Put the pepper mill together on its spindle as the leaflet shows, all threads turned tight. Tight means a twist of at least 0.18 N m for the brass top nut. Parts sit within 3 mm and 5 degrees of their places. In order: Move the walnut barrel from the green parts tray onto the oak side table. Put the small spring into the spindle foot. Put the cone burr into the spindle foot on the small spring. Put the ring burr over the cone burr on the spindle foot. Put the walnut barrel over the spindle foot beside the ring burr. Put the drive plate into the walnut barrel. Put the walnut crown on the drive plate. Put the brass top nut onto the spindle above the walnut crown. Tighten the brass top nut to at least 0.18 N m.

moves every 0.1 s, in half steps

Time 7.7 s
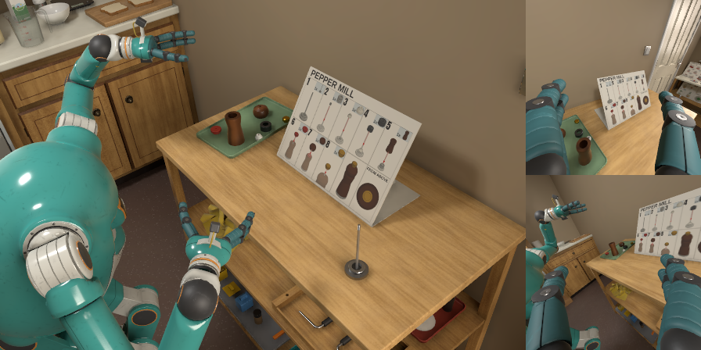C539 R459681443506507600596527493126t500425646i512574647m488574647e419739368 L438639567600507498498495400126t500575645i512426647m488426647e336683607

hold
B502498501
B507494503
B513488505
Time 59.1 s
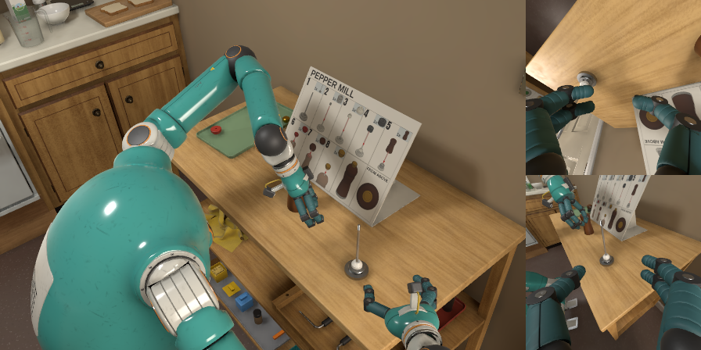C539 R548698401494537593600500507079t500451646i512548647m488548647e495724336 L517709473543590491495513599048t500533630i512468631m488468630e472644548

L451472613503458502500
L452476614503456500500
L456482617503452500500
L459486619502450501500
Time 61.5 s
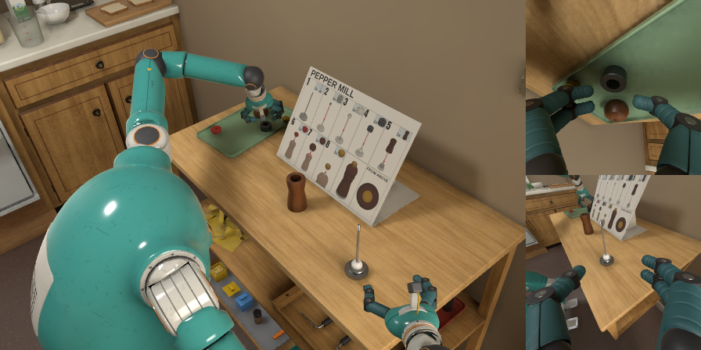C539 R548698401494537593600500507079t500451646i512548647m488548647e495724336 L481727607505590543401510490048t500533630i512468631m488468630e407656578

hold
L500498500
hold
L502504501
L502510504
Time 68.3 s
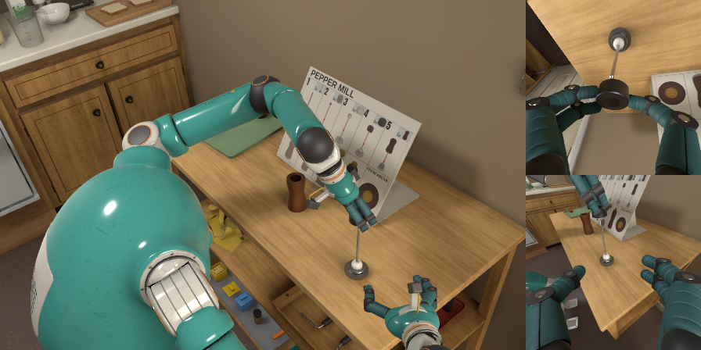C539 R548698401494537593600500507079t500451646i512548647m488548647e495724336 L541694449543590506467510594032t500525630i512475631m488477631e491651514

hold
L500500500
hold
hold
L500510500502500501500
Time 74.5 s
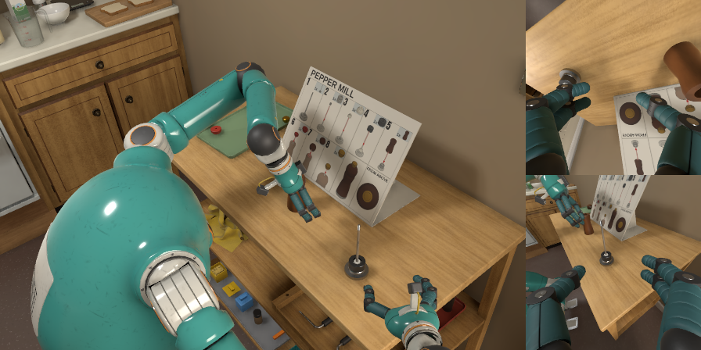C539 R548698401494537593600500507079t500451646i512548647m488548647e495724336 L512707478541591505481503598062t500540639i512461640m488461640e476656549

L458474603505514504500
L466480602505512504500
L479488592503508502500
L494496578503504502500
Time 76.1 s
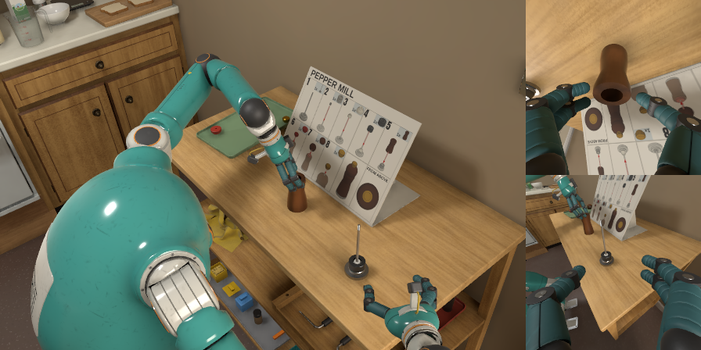C539 R548698401494537593600500507079t500451646i512548647m488548647e495724336 L506713509539592503491500600062t500540639i512461640m488461640e449661572

L500528500
L498524499
L501516498
L500512500
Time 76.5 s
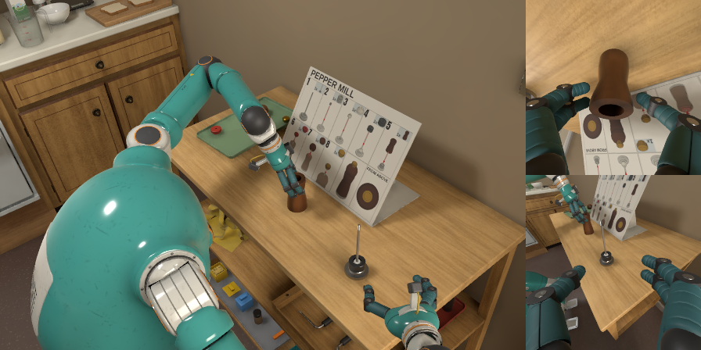C539 R548698401494537593600500507079t500451646i512548647m488548647e495724336 L506718509539592503491500600062t500540639i512461640m488461640e449663572

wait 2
L500500500
hold
Lt500498498i500504495m500504495
Lt500489492i500512491m500512491
Lt500489491i500512491m500512491
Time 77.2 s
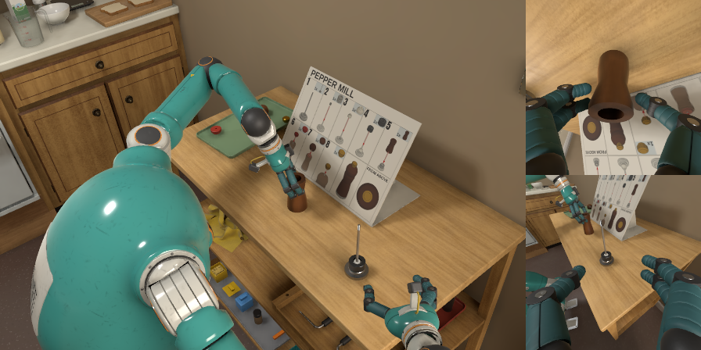C539 R548698401494537593600500507079t500451646i512548647m488548647e495724336 L506719509539592503491500600053t500536636i512466635m488466636e449663572

Lt500491493i500503495m500505495
Lt500499500i500498498m500498498
Lt500502504i500500499m500500499
Lt500498503i500505498m500505498
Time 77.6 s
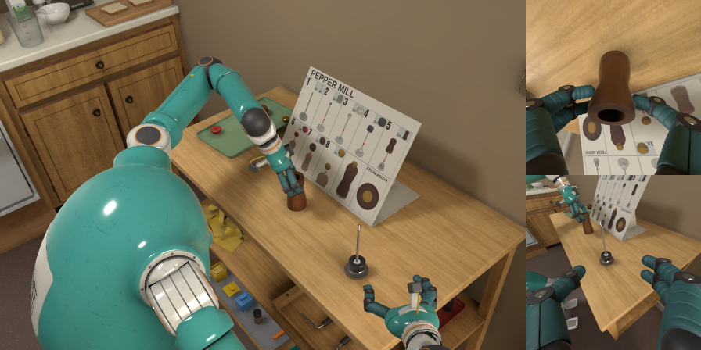C539 R548698401494537593600500507079t500451646i512548647m488548647e495724336 L506719509539592503491500600046t500532632i512469631m488468631e449663572

Lt500494501i500507498m500508498
L500498500t500492499m500506498
L501486498t500491494i500507499m500508498
L505470494t500491493
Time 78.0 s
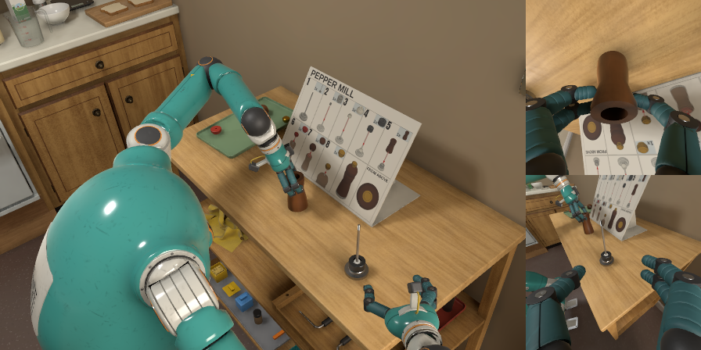C539 R548698401494537593600500507079t500451646i512548647m488548647e495724336 L506718509539592503491500600042t500531634i512472630m488471630e449663572

L513454475500502500500i500507498
L524446451500504500500
L536440432500510500500t500492496i500507498
L544436418500518500500
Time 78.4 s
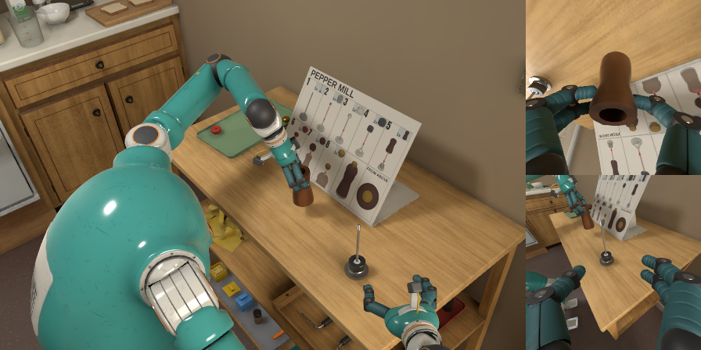C539 R548698401494537593600500507079t500451646i512548647m488548647e495724336 L512707499539592502495500600042t500531631i512472630m488472630e459658566

L546436412500524500500e570468433
L547436410500528500500e562468434
L546436412500530500500e555472433
L547434410498530499500e552474427
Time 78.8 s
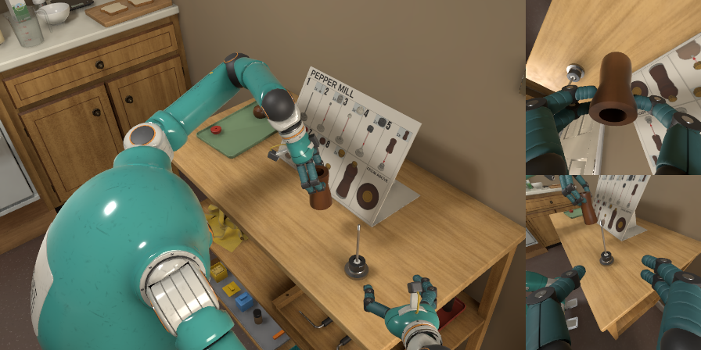C539 R548698401494537593600500507079t500451646i512548647m488548647e495724336 L522693480538592494515500599042t500531631i512473630m488472630e473652551

L547436410500528497500e546474425
L547434410500526497500e541470418
L544442418500522497500e534474421
L540450423498518499500e527476423
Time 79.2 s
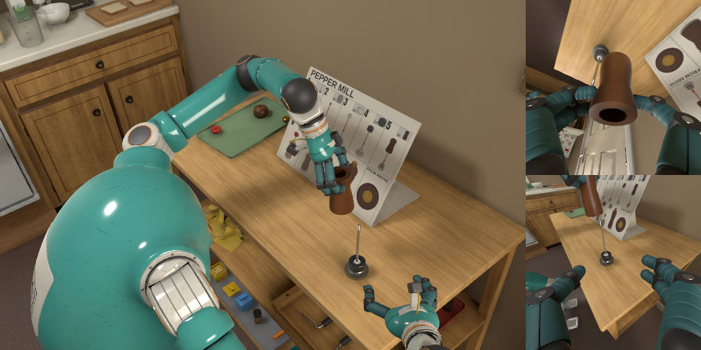C539 R548698401494537593600500507079t500451646i512548647m488548647e495724336 L533679461536592487534500594042t500531631i512473630m488472630e483646533

L535466433500512500500
L530480443
L523498460t500492498
L515510474
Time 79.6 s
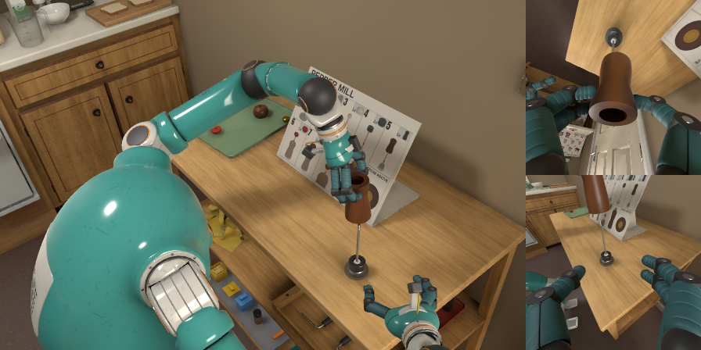C539 R548698401494537593600500507079t500451646i512548647m488548647e495724336 L539674448535592485539500592042t500531631i512473630m488472630e487643520

L507508488
L502502497498500499500
hold
hold
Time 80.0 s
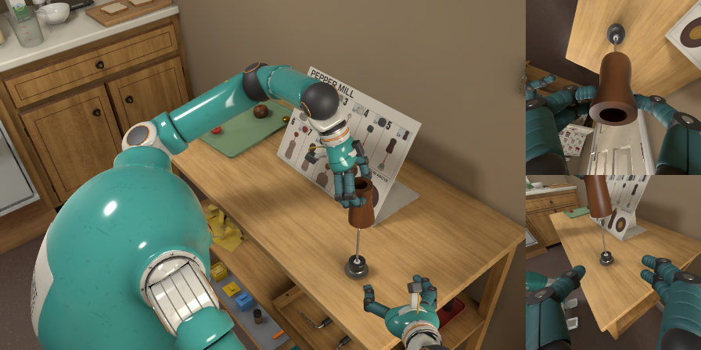C539 R548698401494537593600500507079t500451646i512548647m488548647e495724336 L540675447536592485539500592042t500532631i512473630m488472630e487644518

L501510498501500506500
L501522498500500510500
L501538498500500510500
L501552498501500506500t500492498i500507497m500507497
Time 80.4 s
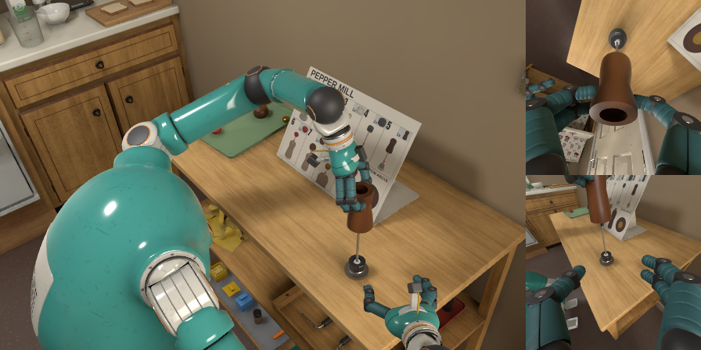C539 R548698401494537593600500507079t500451646i512548647m488548647e495724336 L541680446531594485539502592042t500532631i512473630m488472630e489647517

L501566498500500503500
L500572500e509536512
L500572500e506532512
L498566499e506530509
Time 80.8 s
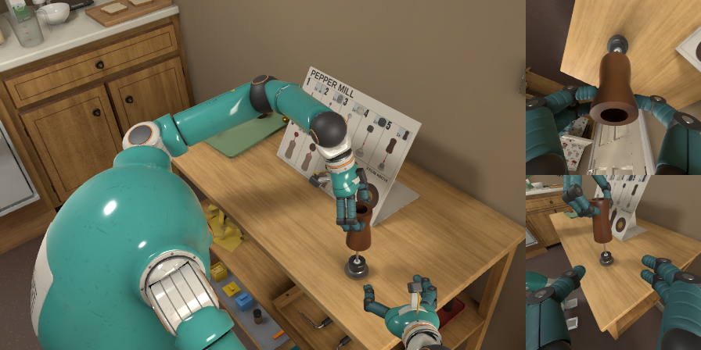C539 R548698401494537593600500507079t500451646i512548647m488548647e495724336 L541695446530594485539502592042t500532631i512473629m488473630e490654519

L500560500
L500546500
L499538502
L500524500
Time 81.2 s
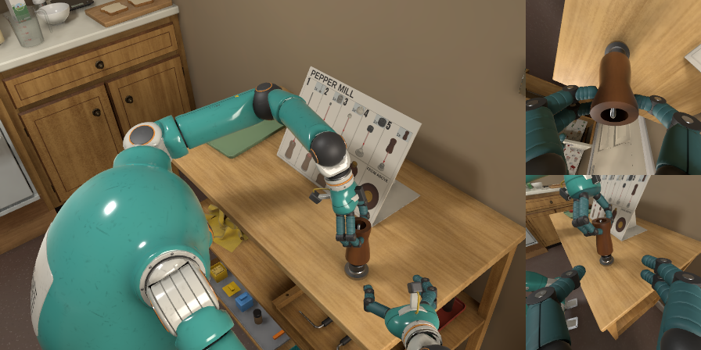C539 R548698401494537593600500507079t500451646i512548647m488548647e495724336 L541706446530594485539502592042t500532632i512473629m488473630e491660521

L500512500
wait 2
L500500500
hold
L500504500503500500500
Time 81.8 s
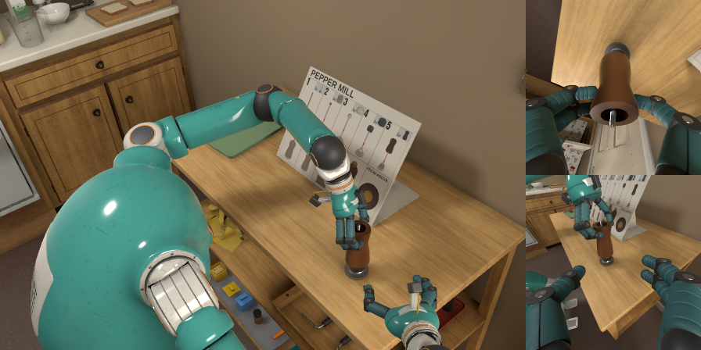C539 R548698401494537593600500507079t500451646i512548647m488548647e495724336 L541708446530594485539502592042t500532632i512473629m488473630e491661521

L499508502506500499500
L499510502
L500508500503500500500
L500510500
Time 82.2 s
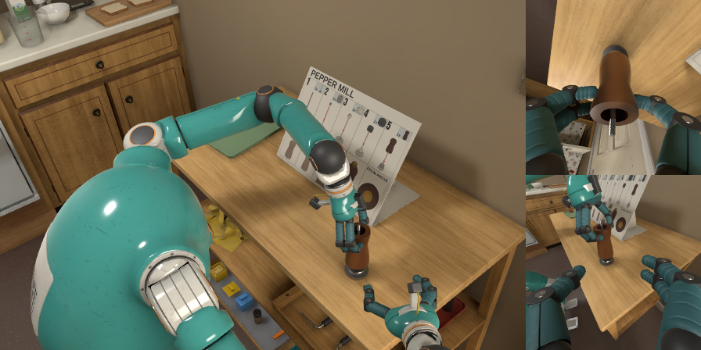C539 R548698401494537593600500507079t500451646i512548647m488548647e495724336 L540710447530595488539499592042t500532632i512473629m488473630e492661520

L500510500
L500510500
L500510500
L500510500
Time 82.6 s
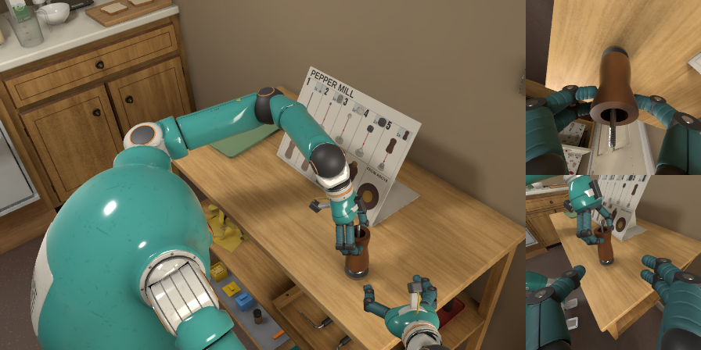C539 R548698401494537593600500507079t500451646i512548647m488548647e495724336 L540713447530595488539499592042t500532632i512473629m488473630e492663520

L500510500
L500510500
L500510500
L500508500
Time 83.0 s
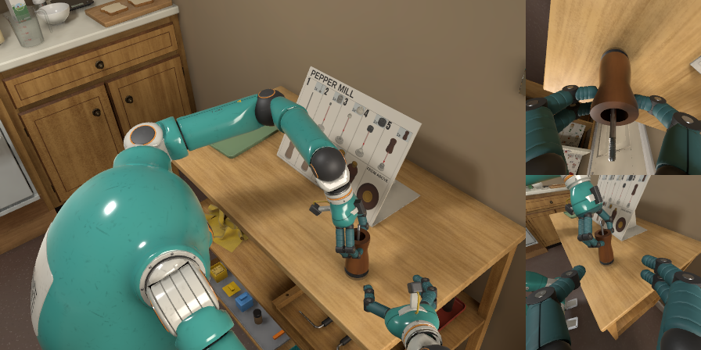C539 R548698401494537593600500507079t500451646i512548647m488548647e495724336 L541715447530595488539499592042t500532632i512473629m488473630e492664520

L500508500
L499510502
L497510500
L500508500
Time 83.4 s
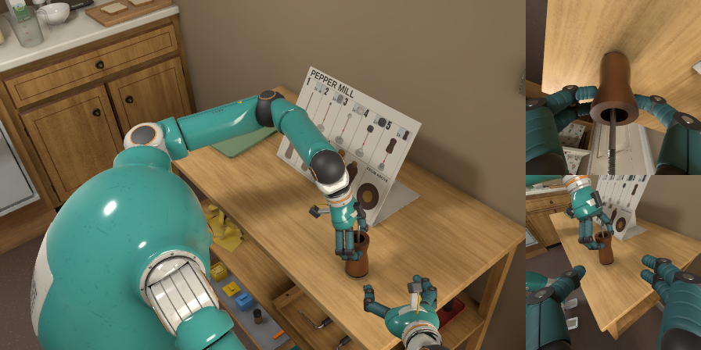C539 R548698401494537593600500507079t500451646i512548647m488548647e495724336 L540717447530595488539499592042t500532632i512473629m488473630e492665521

L501508498
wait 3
Lt500494500i500505500m500504501
Lt500502507i500494510m500494510
Lt500521515i500474518m500474518
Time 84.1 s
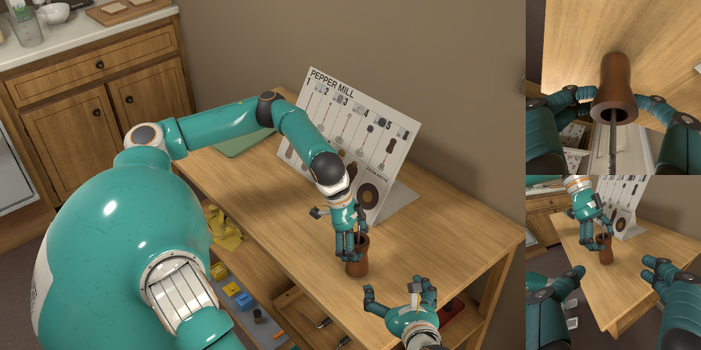C539 R548698401494537593600500507079t500451646i512548647m488548647e495724336 L540718447530595488539499592044t500533633i512472632m488472633e492666520

L500502500t500535514i500458516m500459515
Lt500535507i500461507m500461507
Lm500477500
Lt500512498
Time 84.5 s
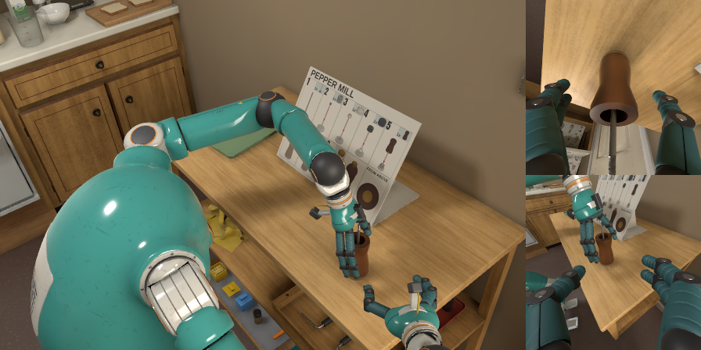C539 R548698401494537593600500507079t500451646i512548647m488548647e495724336 L540718447530595488539499592124t500569647i512429647m488428647e492666520

hold
hold
L495484504t500489500i500509500m500508500
L487464510t500488500i500512500m500512500
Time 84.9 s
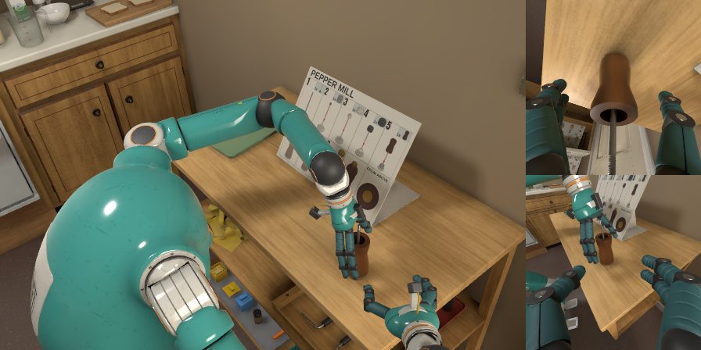C539 R548698401494537593600500507079t500451646i512548647m488548647e495724336 L540718447530595488539499592126t500575646i512427647m488426647e492665521

L480446527t500489500i500512500e487464528
L476438549t500493499i500511500m500510499e479462549
L478446580t500494499i500511499m500510499e467474575
L477462608500498500500t500494500i500511500m500511500e455486594
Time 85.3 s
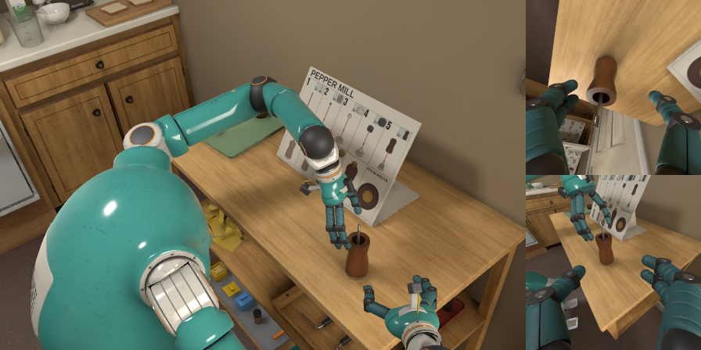C539 R548698401494537593600500507079t500451646i512548647m488548647e495724336 L535705457530595488539499592099t500560646i512444647m488443647e487658531

L475474621497484500500t500494500i500512500m500512500e444488598
L469484619494468501500t500493500i500513500m500512500
L462488619493458500500t500492500i500512500m500512500
L458490616492452501500t500492500i500512500m500512500
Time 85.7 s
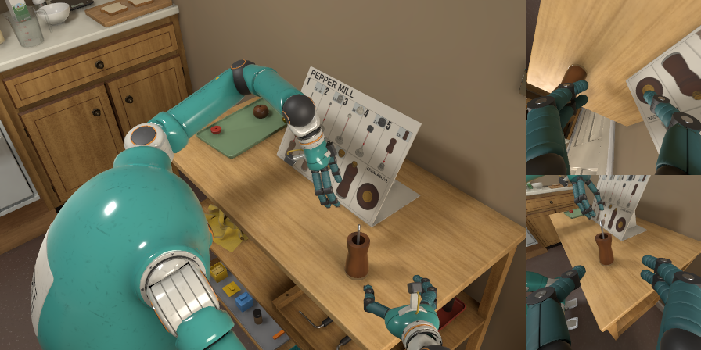C539 R548698401494537593600500507079t500451646i512548647m488548647e495724336 L528700483533594491519503598077t500552646i512459646m488457647e473657553

L453496617492448501500t500491500i500505500m500511500
L448500613492444501500t500491500i500505500m500505500e406492572
L445502611494438501500t500491500i500504500m500505500e405486561
L443504610496434502500t500489500e409490549
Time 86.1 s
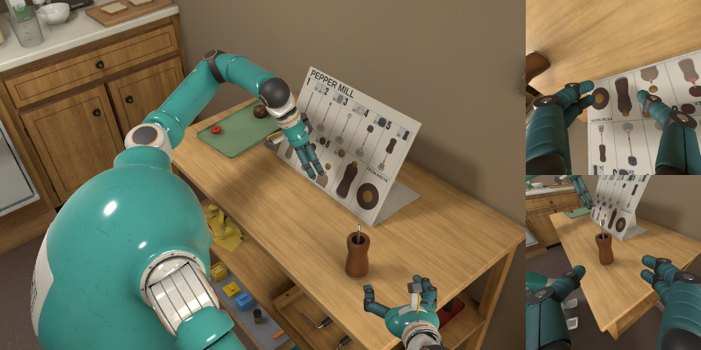C539 R548698401494537593600500507079t500451646i512548647m488548647e495724336 L516700508536593500477509597059t500541646i512466647m488466647e453656568

L442506609499434502500t500492499i500507499m500508499e413490537
L441506606500432503500t500498500i500501500m500501500
L438508603500430503500t500493499i500504499m500504499
L435510604500428503500t500499500i500498500m500497500
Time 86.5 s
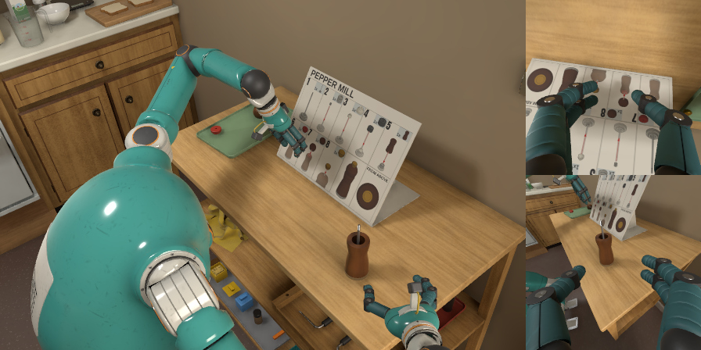C539 R548698401494537593600500507079t500451646i512548647m488548647e495724336 L502701532532593517432510573047t500534645i512470646m488470646e434654576

L436510602500428503500
L435512604502428501500
L434514603502430501500
L430514600499432502500
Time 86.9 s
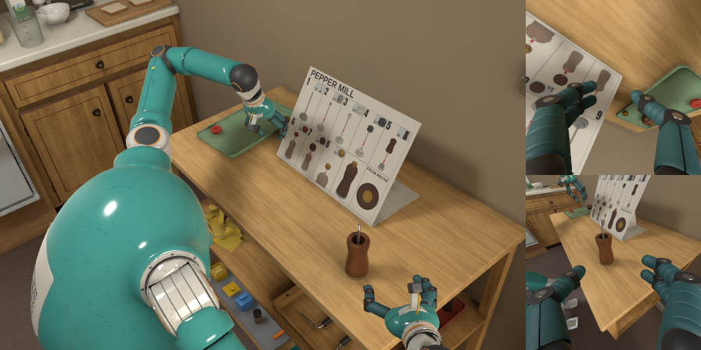C539 R548698401494537593600500507079t500451646i512548647m488548647e495724336 L487703554518593531404510528048t500533645i512469646m488468646e415654578

L430516597499436502500
L427518598502436501500
L424520596502440501500
L419524592500444500500
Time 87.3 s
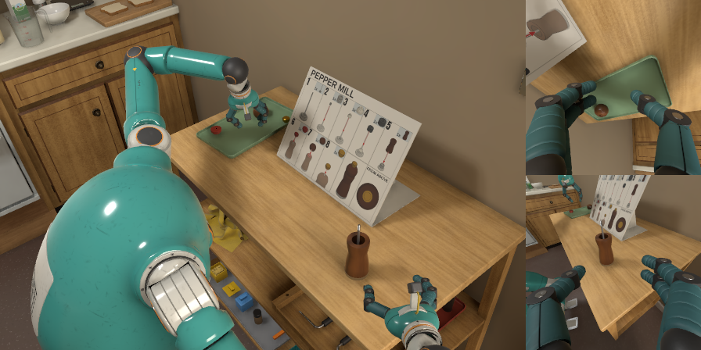C539 R548698401494537593600500507079t500451646i512548647m488548647e495724336 L469707575502593536402509480048t500533645i512468646m488468646e398652576

L418526586500450500500e430492477
L416530582500456500500e435496477
L416532580500468500500e436494472
L419534572502480501500e441490469
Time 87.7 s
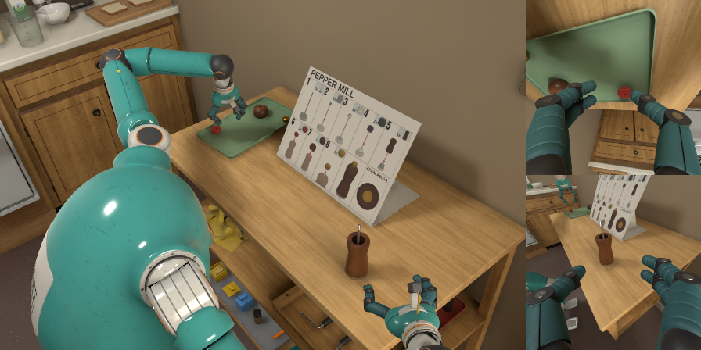C539 R548698401494537593600500507079t500451646i512548647m488548647e495724336 L450714593491594534414509450048t500533645i512468646m488468646e382650570

L433534557e453492473
L447534545
L468534533
L483532520500500500500
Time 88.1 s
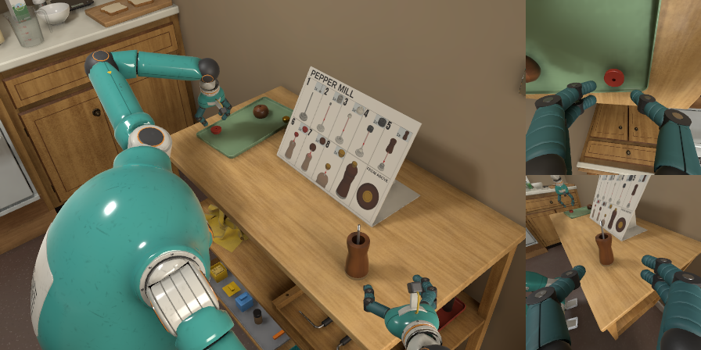C539 R548698401494537593600500507079t500451646i512548647m488548647e495724336 L438721603489593534416509447048t500533645i512468646m488468646e375649565

L494518508
hold
hold
hold
L501506506
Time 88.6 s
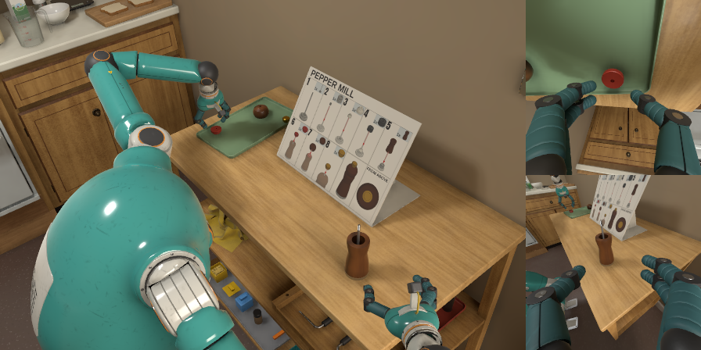C539 R548698401494537593600500507079t500451646i512548647m488548647e495724336 L437723604489593534416509447048t500533645i512468646m488468646e375648565

L501514508
L500522507
L500524503
L500522500
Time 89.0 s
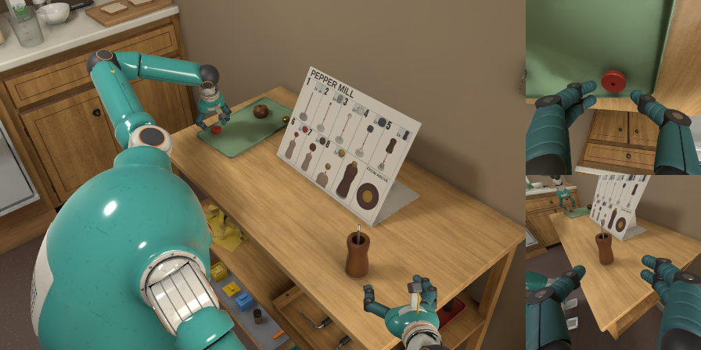C539 R548698401494537593600500507079t500451646i512548647m488548647e495724336 L437727605489593534416509447048t500533645i512468646m488468646e376649566

L500520500
L500514500
L500510500
hold
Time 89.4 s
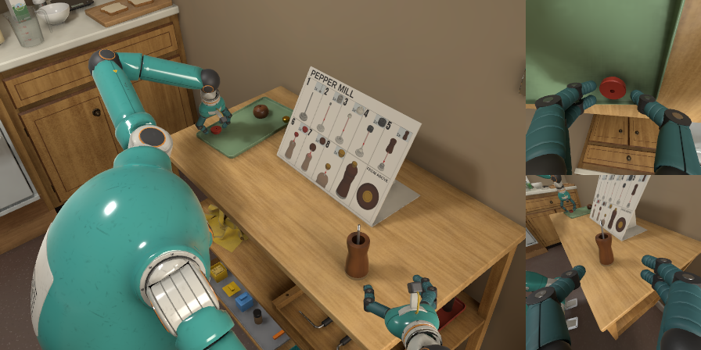C539 R548698401494537593600500507079t500451646i512548647m488548647e495724336 L437730605489593534416509447048t500533645i512468646m488468646e377649567

hold
hold
Lt500492500i500508500m500508500
Lt500499500i500501500m500501500
Lt500495499i500503500m500503500
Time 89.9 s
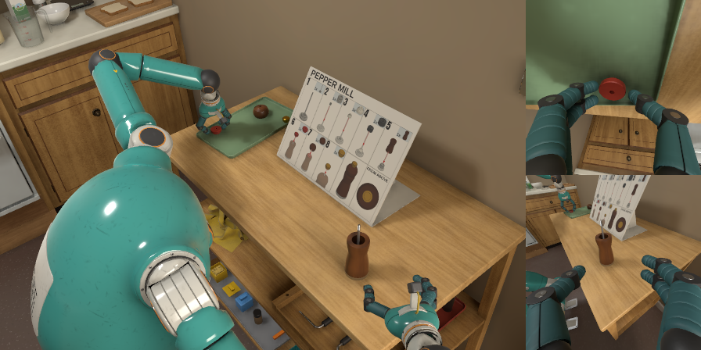C539 R548698401494537593600500507079t500451646i512548647m488548647e495724336 L437731605489593534416509447042t500530645i512471646m488471646e378649567

Lt500495500i500504500m500504500
Lt500496500
Lt500496500m500504500
Lt500499500i500499500m500504500
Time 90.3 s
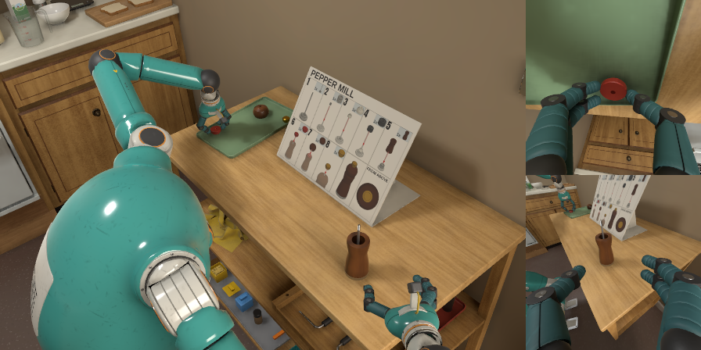C539 R548698401494537593600500507079t500451646i512548647m488548647e495724336 L437731605489593534416509447034t500526645i512475646m488475646e378649567

Li500501500m500500501
Lt500496499i500503499m500502499
Lt500493498i500506499m500504499
Lt500492498i500507499
Lt500492498i500508498m500504499
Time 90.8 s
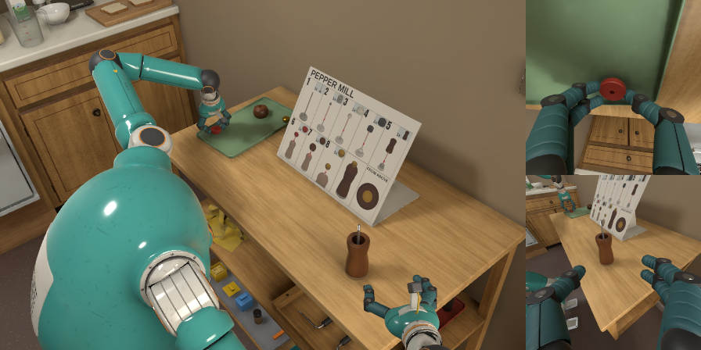C539 R548698401494537593600500507079t500451646i512548647m488548647e495724336 L437731605489593534416509447029t500523645i512474646m488479646e378649567

L504492498i500509498m500503499
L508478493i500510498
L524470481m500502500
L549468461
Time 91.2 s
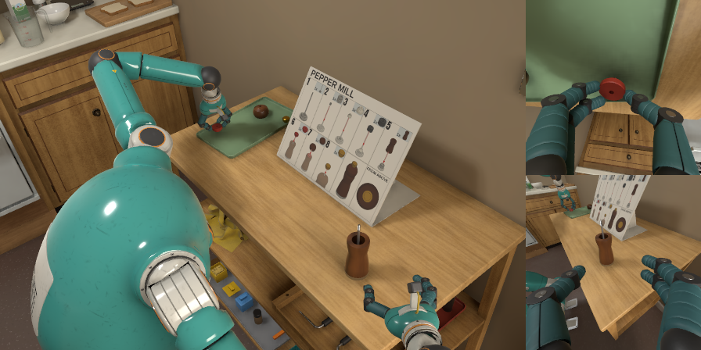C539 R548698401494537593600500507079t500451646i512548647m488548647e495724336 L439727603489593534416510447027t500522645i512474647m488482645e378649567

L572470444500502500500
L584474430500506500500
L587476423500516500500
L586476417499528502500
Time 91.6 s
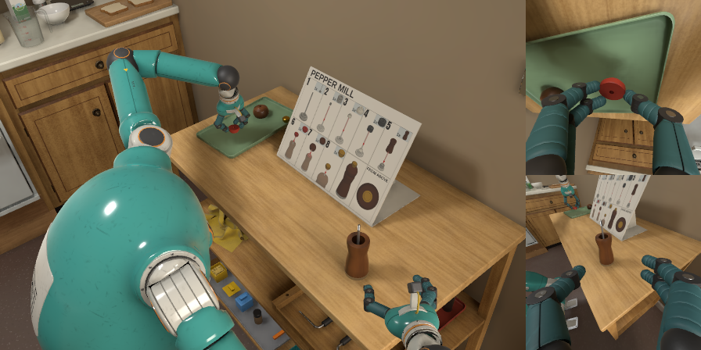C539 R548698401494537593600500507079t500451646i512548647m488548647e495724336 L455722592491593535414510450027t500522645i512474647m488482645e390651573

L583478412499538502500
L580478410500546500500
L576476407500550500500
L574476408500552500500
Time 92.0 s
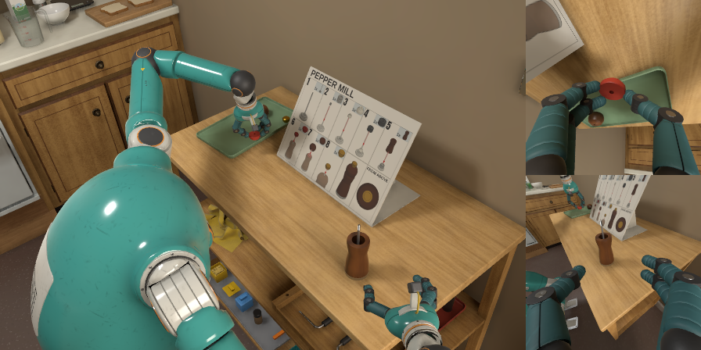C539 R548698401494537593600500507079t500451646i512548647m488548647e495724336 L476716571502593536402509483027t500522645i512474647m488482645e407655578

L572476404500554500500e582502504
L570476403498558499500
L567474403500560497500
L564478401500560500500
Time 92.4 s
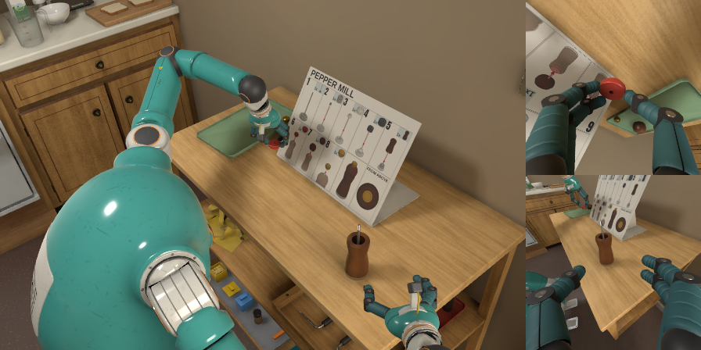C539 R548698401494537593600500507079t500451646i512548647m488548647e495724336 L490711552515593532402509520027t500522645i512474647m488482645e425655578

L564476401500562500500
L564476401498562499500e580496477
L561476401498562499500e576492472
L561474398500562497500
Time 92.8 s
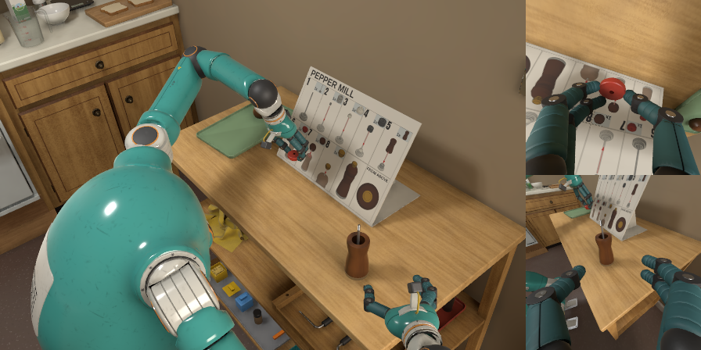C539 R548698401494537593600500507079t500451646i512548647m488548647e495724336 L507706528529593520425509566027t500522645i512474647m488482645e443655573

L559474397500560497500
L556476397498560499500i500511497m500501500
L556474395498560499500
L554474393500556497500e572492444
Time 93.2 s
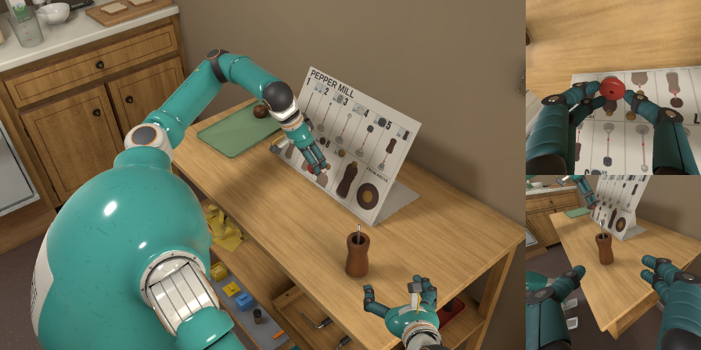C539 R548698401494537593600500507079t500451646i512548647m488548647e495724336 L520700505535594505462509592027t500522645i512474647m488483645e460655564

L550474393501552498500
L547474390500550500500
L544474388498546499500
L538476386498542499500
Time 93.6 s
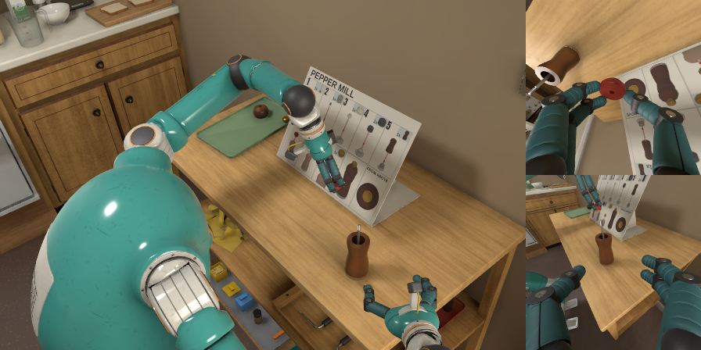C539 R548698401494537593600500507079t500451646i512548647m488548647e495724336 L532695481534594492499509600027t500523645i512474647m488483645e476654549

L531476388500532497500e551486418
L526478392500518497500e543482415
L519482404498508499500e535484419
L511490421
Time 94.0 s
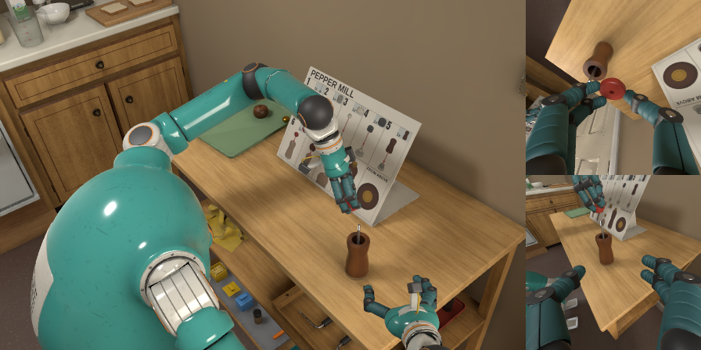C539 R548698401494537593600500507079t500451646i512548647m488548647e495724336 L537691460533593487514509599027t500523645i512474647m488483645e486651530

L511492438
L511502456
L508504476
L504504491
